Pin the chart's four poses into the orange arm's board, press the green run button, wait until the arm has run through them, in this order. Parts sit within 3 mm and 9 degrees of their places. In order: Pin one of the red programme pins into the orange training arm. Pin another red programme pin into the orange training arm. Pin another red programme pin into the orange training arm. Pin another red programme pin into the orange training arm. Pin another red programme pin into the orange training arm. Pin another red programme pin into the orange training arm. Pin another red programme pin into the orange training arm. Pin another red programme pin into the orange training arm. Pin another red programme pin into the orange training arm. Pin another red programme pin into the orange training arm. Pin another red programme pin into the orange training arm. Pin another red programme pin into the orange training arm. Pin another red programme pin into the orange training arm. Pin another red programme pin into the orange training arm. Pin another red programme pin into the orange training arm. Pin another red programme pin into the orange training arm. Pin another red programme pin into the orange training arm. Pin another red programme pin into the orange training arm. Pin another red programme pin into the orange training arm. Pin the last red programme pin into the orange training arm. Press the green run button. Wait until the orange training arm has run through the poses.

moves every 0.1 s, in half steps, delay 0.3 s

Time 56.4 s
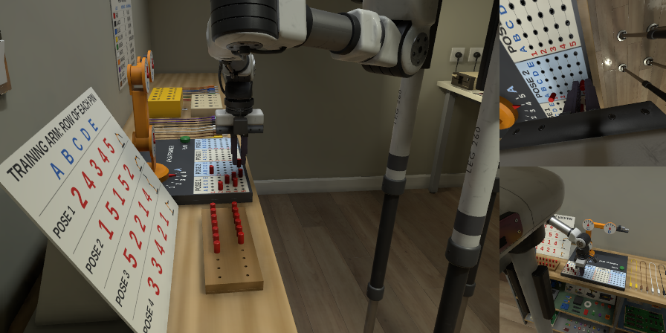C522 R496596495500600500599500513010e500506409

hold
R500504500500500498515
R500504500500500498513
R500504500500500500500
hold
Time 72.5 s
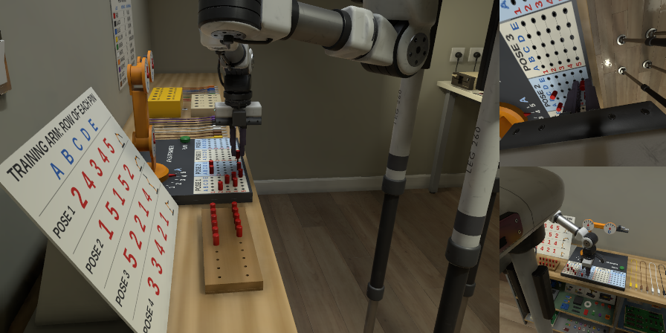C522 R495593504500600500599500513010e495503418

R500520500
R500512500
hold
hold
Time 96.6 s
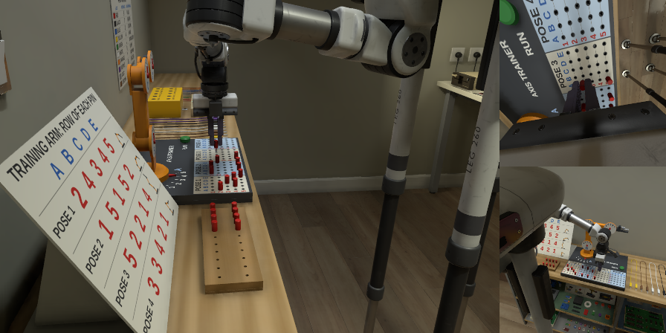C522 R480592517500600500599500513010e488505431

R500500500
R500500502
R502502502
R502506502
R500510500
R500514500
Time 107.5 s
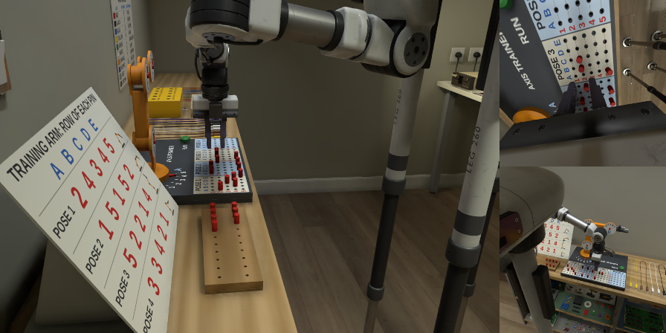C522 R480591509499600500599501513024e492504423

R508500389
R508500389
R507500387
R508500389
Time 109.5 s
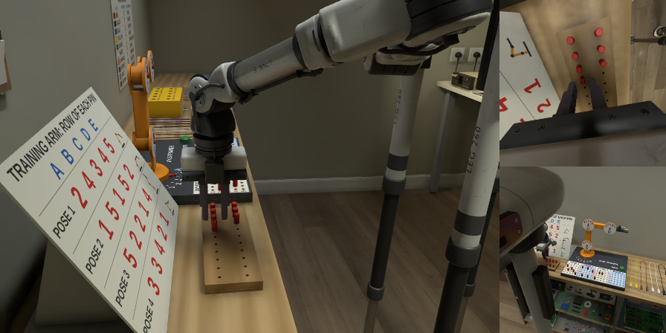C522 R487595425500600500599500513024e555499377

hold
hold
R500500500500500500476
hold
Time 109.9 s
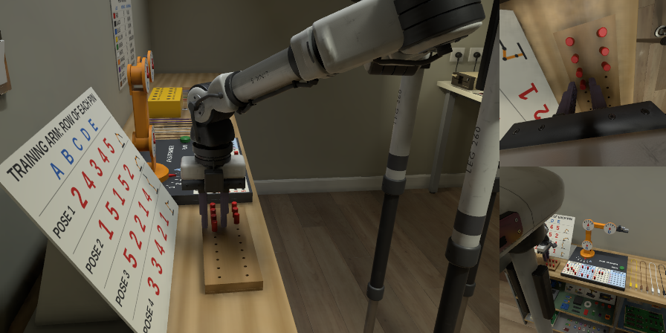C522 R486599425500600500599500513024e553502377

hold
hold
hold
hold
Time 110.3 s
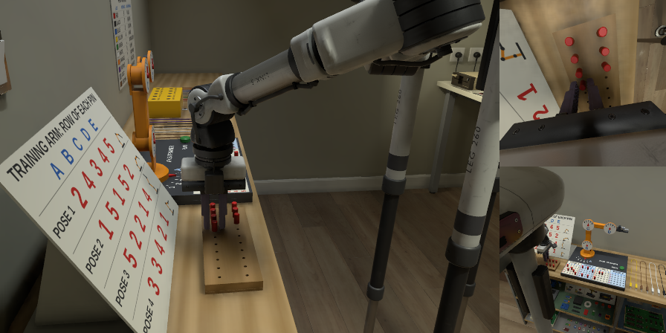C522 R486600425500600500599500513011e553502377

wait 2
R500476500
R498450502
R497436516
R496440536
R492462569
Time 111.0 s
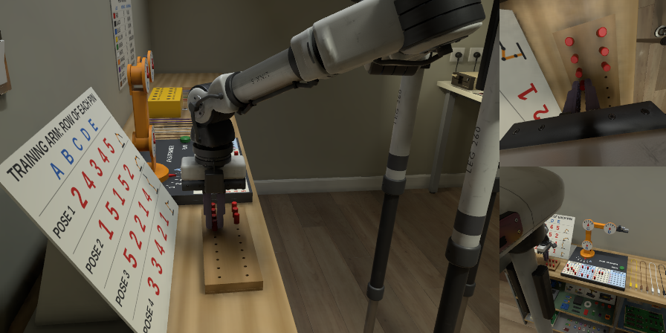C522 R486598425500600500599500513010e554501377

R489486593
R488498605
R488500607
R488500607
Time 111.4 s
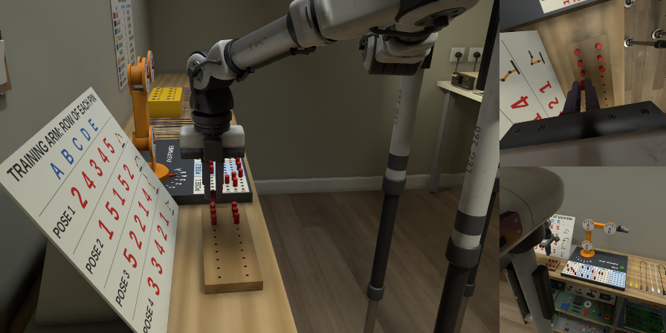C522 R486586433500600500599500513010e551494379

R488500605
R488502605
R488502605
R488500605
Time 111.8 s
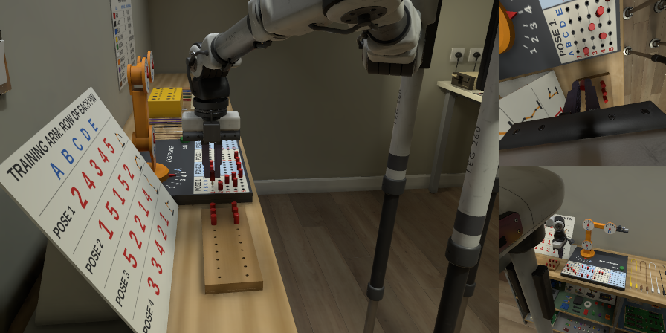C522 R483586455500600499599500513010e532495386

R488500605
R488500607
R488500605
R488500605
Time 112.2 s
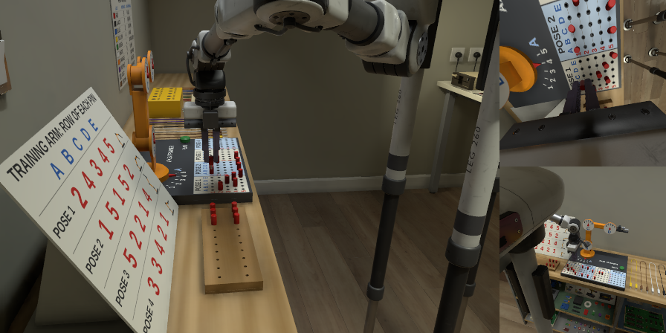C522 R480586478500600499599500513010e513497399

R488500605
R488500605
R488502601
R491508583
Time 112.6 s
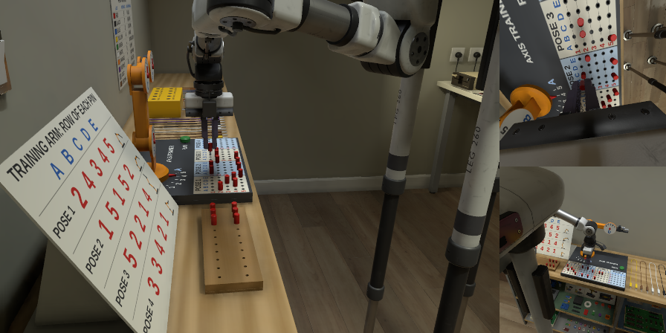C522 R478586500500600500599500513010e497499416

R493516558
R496528532
R499536512
R500526502
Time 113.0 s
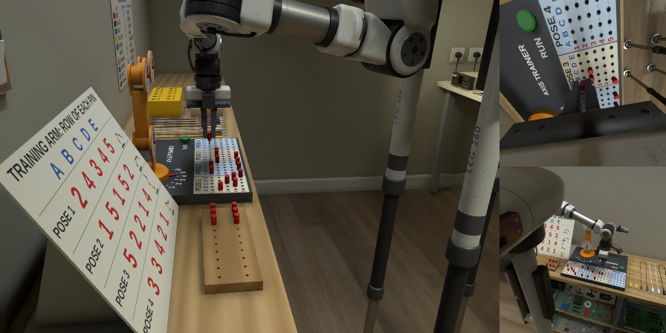C522 R475587521500600500599500513010e487502435

R500510500
hold
hold
R500502500
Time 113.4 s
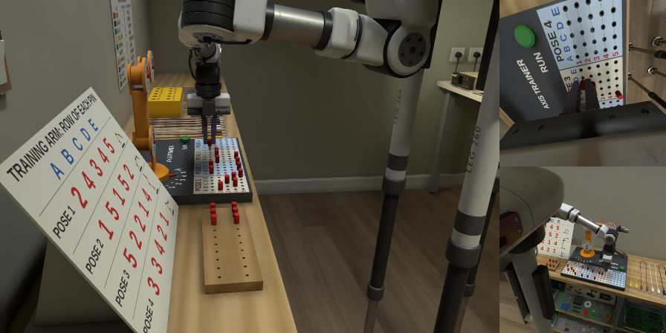C522 R475593525500600500599500513010e485506439

R502506502
R502510502
R500514500
R500520500
R500520500
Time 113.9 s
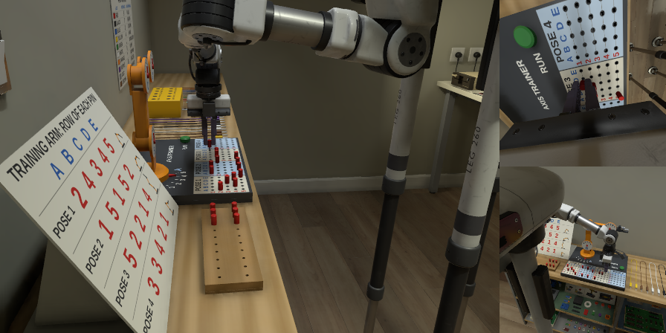C522 R475594525500600500599500513010e485507440

R500514500
hold
hold
R500504500500500500514
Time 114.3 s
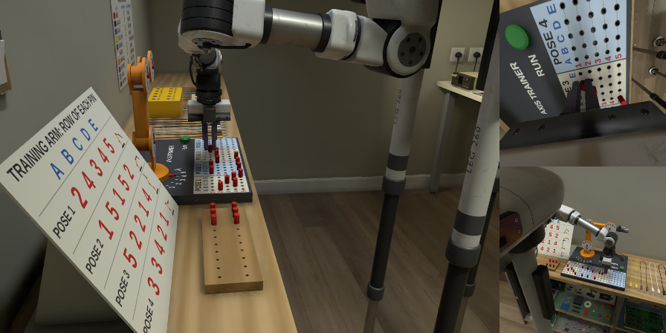C522 R475597526500600500599500513010e485509440

hold
hold
hold
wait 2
R500488500
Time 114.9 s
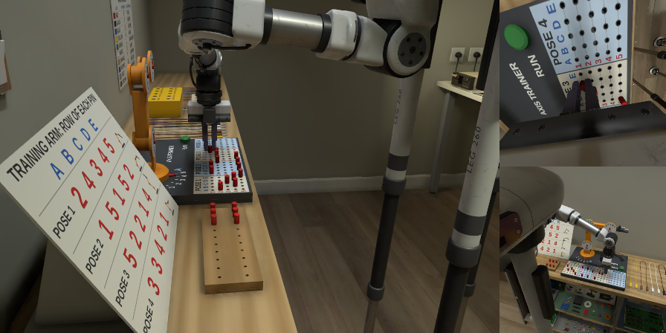C522 R475598525500600500599500513016e485509440

R500466500
R503460488
R508470465
R514484437
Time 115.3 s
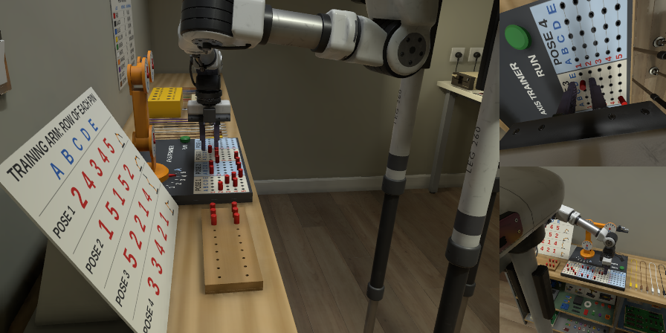C522 R475596526500600500599500513024e485508440

R521492413
R522498397
R524500392500500498500
R526500394
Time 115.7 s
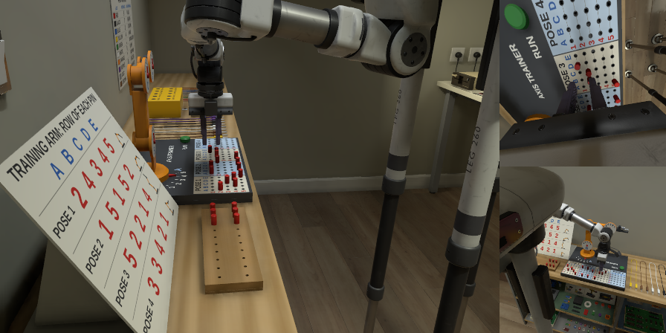C522 R477591516499600500599501513024e488504433

R524500394
R524500394
R524500394
R524498392
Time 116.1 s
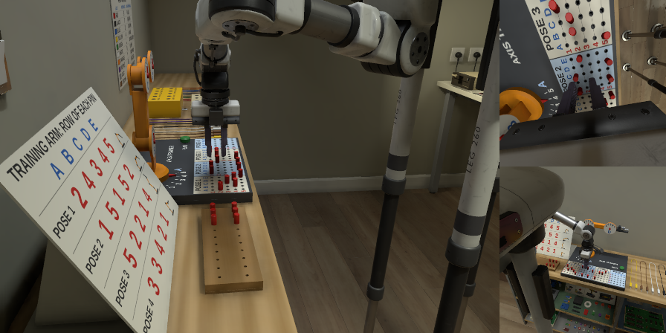C522 R482591493500600500599500513024e499500413

R524500392
R524500394e602494432
R524500394e610522429
R524500394e613524439
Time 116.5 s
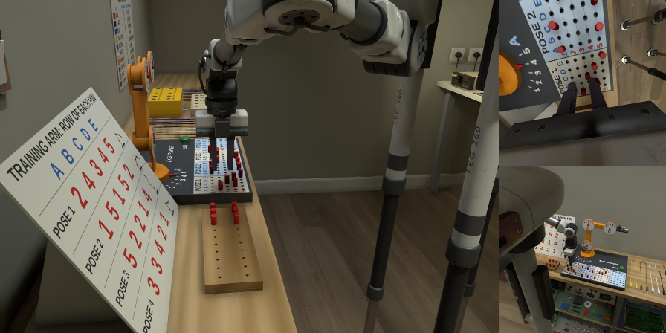C522 R488591470500600500599500513024e517496395

R524500392
R522504403
R519508421
R513514445
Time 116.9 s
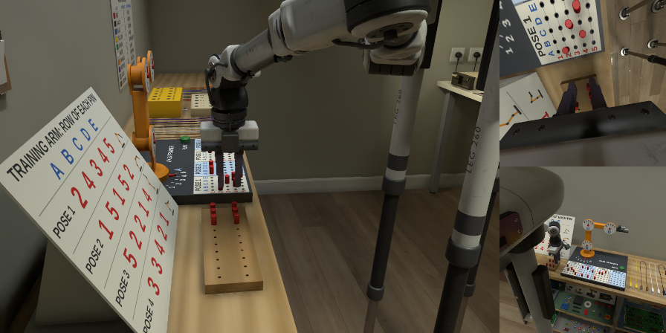C522 R493591448500600500599500513024e541498381

R504522472
R502520492
R500510500
R500502500500500502500
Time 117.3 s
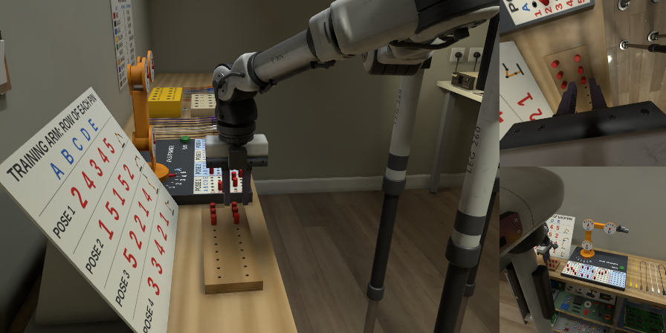C522 R497593433501600500599499513024e558498377

hold
hold
R500514500
R502526500
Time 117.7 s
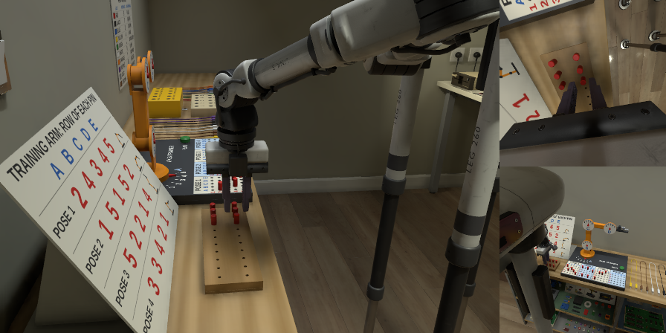C522 R497595432500600500599500513024e558499377

R502526500
R500516500
R500508500
hold
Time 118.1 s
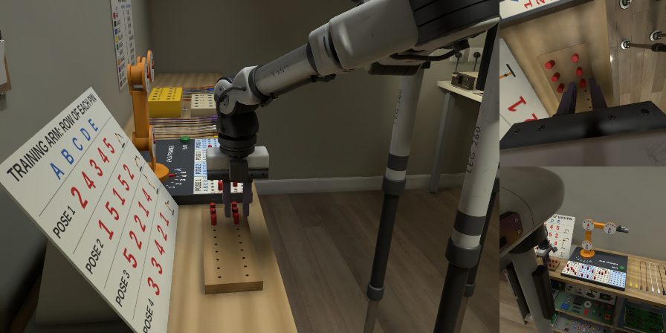C522 R497598432500600500599500513024e558501376

hold
R500500500500500500476
hold
hold
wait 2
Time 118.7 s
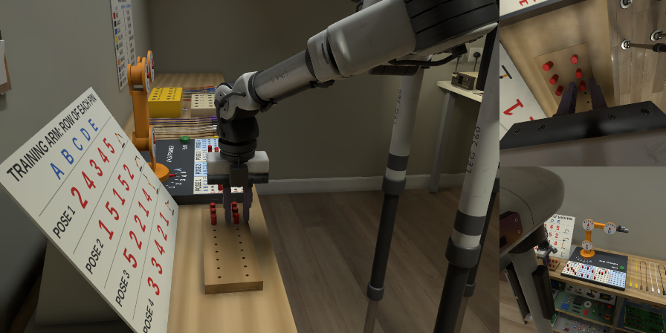C522 R497600432500600500599500513024e557502376

hold
hold
hold
R500474500
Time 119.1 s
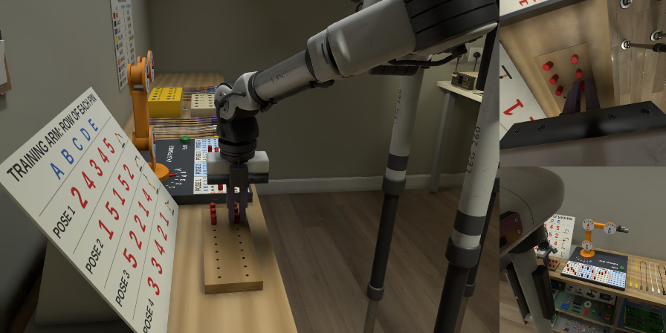C522 R497600432500600500599500513010e557502376

R498448502
R497436516
R496442536
R494464566
R491488593
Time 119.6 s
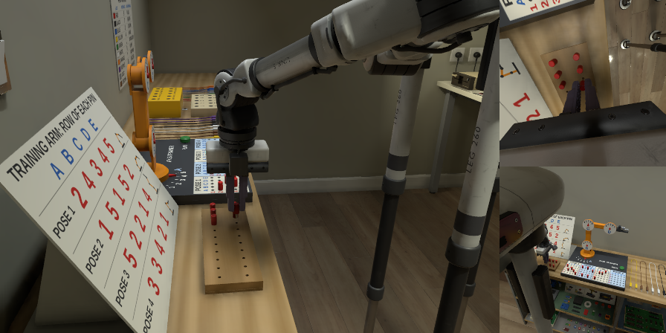C522 R497593433500600500599500513010e558499377

R490500605
R490500605
R490500605
R490500605
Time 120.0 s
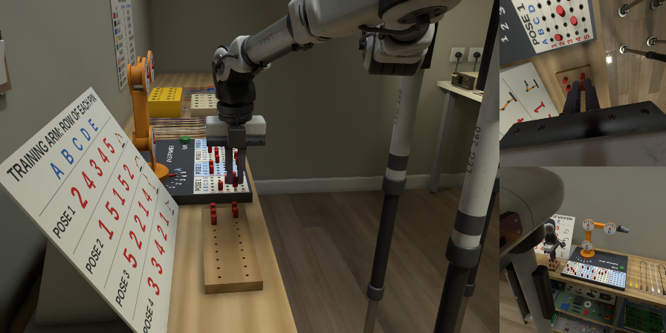C522 R495586448500600500599500513010e549494380

R490500605
R492500605
R492500605
R490500605502500498500
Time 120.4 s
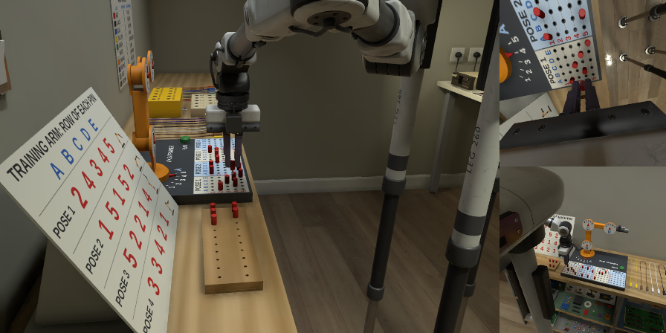C522 R493586470500600500599500513010e526496389

R490500603
R490500603500500500500
R490500603
R490500605
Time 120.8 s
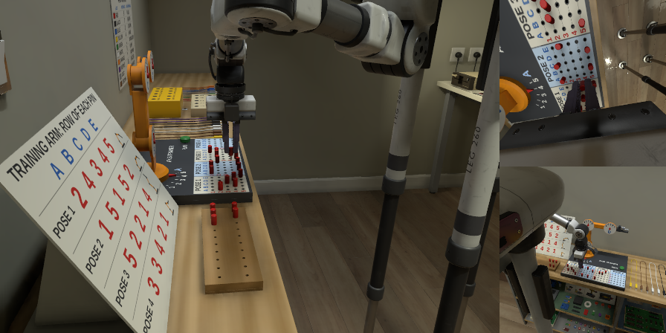C522 R491586493501600500599499513010e506498405

R490502603
R490502599
R493508581
R495516558
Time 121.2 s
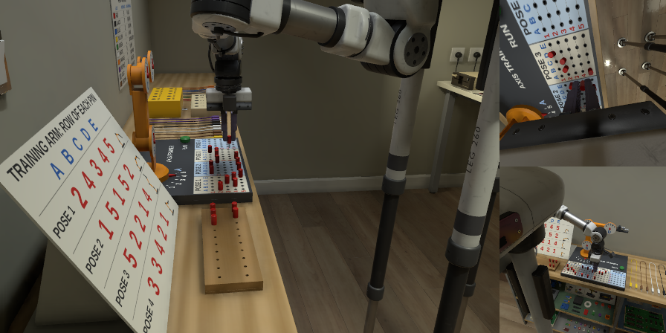C522 R489586515500600500599500513010e492501426

R496528532
R499536514
R500526504
hold
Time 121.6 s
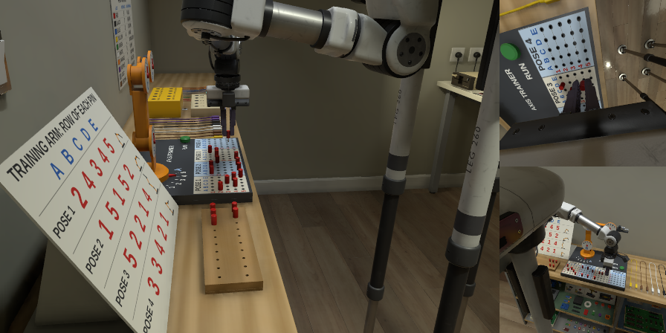C522 R487589531500600500599500513010e485504442

hold
hold
R500500498
R500502496
R500504498
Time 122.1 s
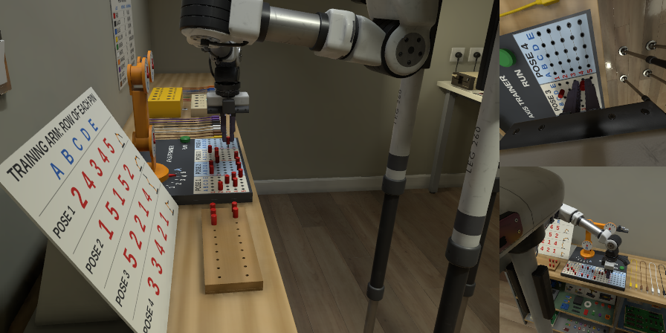C522 R487593532500600500599500513010e484507445

R500506500
R500510500
R502514500
R502520500
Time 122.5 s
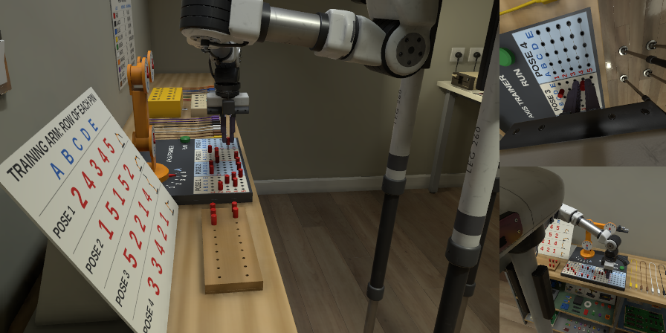C522 R487594531500600500599500513010e484507444

R500522500
R500514500
hold
hold
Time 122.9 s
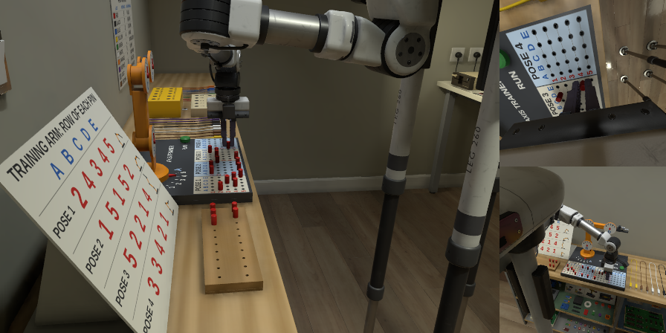C522 R487597531500600500599500513010e483509445

R500504498500500500514
hold
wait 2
R500504500
hold
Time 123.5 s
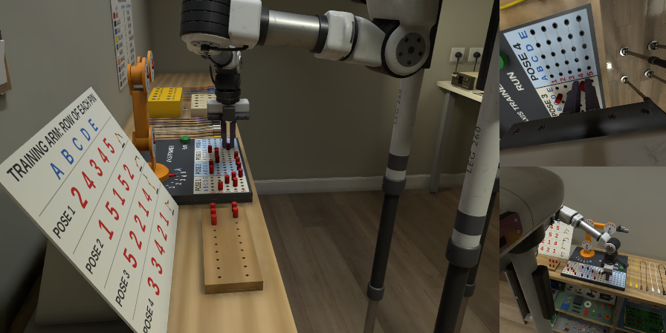C522 R487598531500600501599500513010e483510445

R500488500
R500466500
R499460488
R498470464
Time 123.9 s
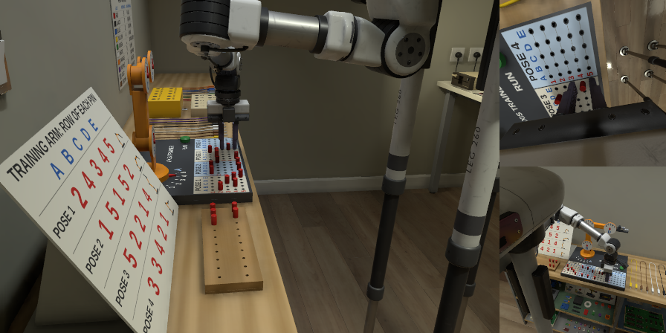C522 R487598531500600500599500513024e483510445

R498484438
R499494414
R498498402
R498500398
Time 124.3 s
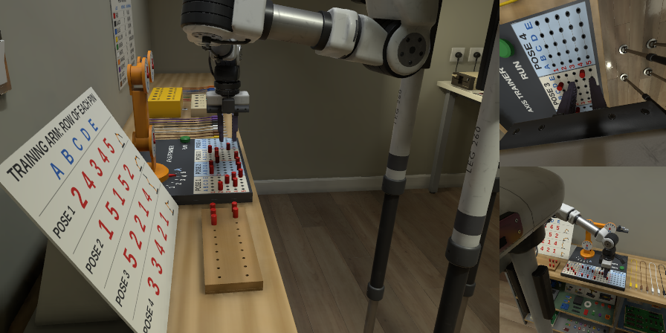C522 R487591526500600500599500513024e485506441

R498500398
R500500398
R500500398
R498500398
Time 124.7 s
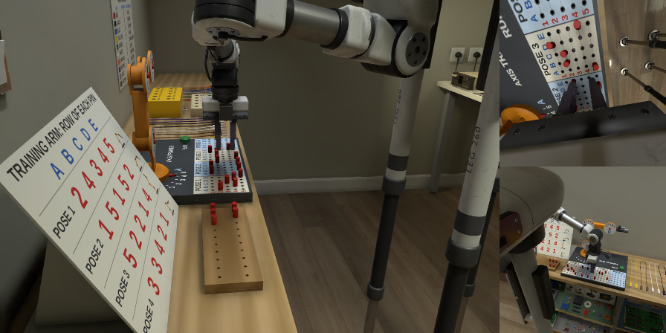C522 R487591505500600500599500513024e493503422

R498500398
R498500400
R498500400
R496500398
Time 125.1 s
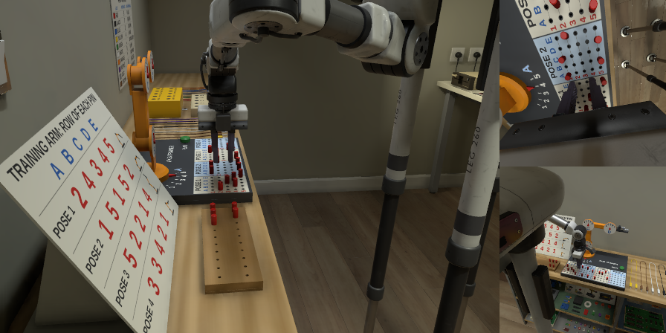C522 R486591484500600500599500513024e507500404

R498500398
R498500398
R498500398
R498500398
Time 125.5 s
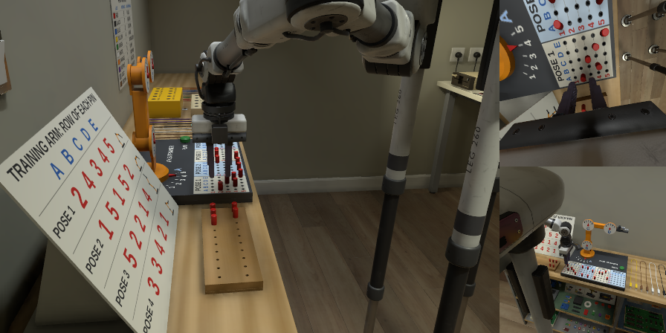C522 R486591462500600500599500513024e524497390

R499504406
R499508420
R499514444
R498520472
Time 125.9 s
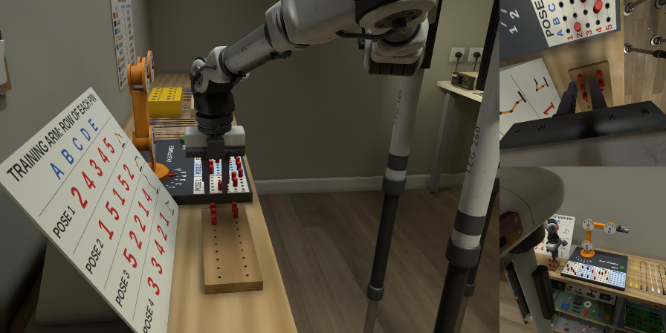C522 R486591440500600501599500513024e542496382

R500520492
hold
hold
hold
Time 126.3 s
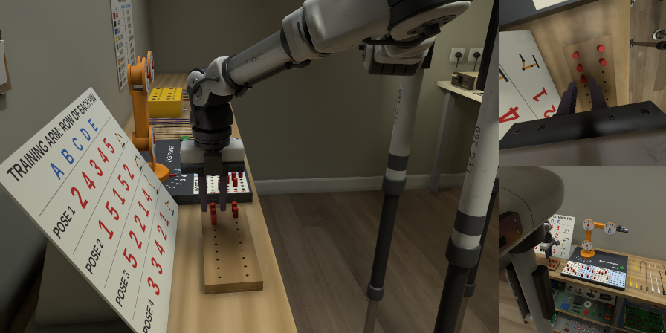C522 R486594430501600501599499513024e550497379

R500514502
R500526504
R500524502
R500516500
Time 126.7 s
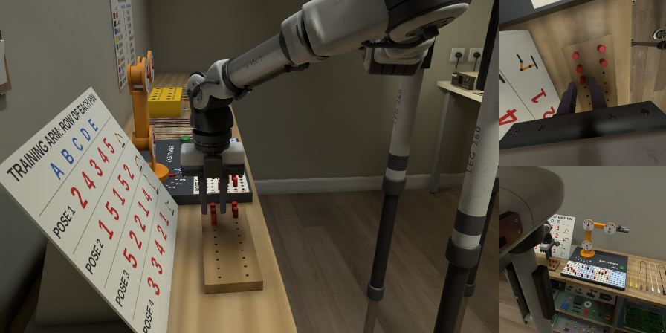C522 R486595430500600500599500513024e550498379

hold
hold
R500500500
R500500500500500500476
